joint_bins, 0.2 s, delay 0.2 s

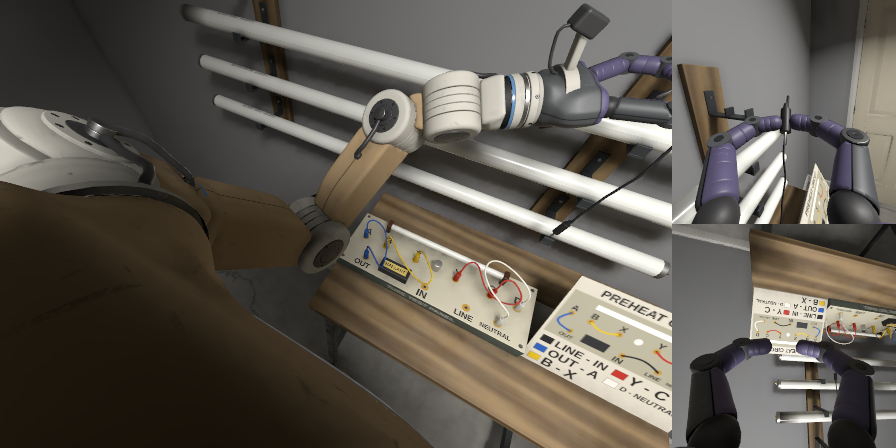R joints -17 65 22 139 -69 -22 5, 344 -350 1010, 58 27 -77, -42 91 0, 25, tips 0 -21 130, 0 21 131. L joints 36 -3 -5 104 -48 -22 127, 534 9 1301, 61 -76 22, -78 -62 0, 6, tips 0 13 131, 0 -10 131. Torso joints 587. Base. Head 46 53. Camera 67 52 1448, 42 44 -80, 72 -69 0

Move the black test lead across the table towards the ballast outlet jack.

128 128 128 128 128 128 128 51 128 128 128 128 128 128 128 119 118 123 124 136 126 0 128 128 128 128 128 128 128 128 128 128 128 128
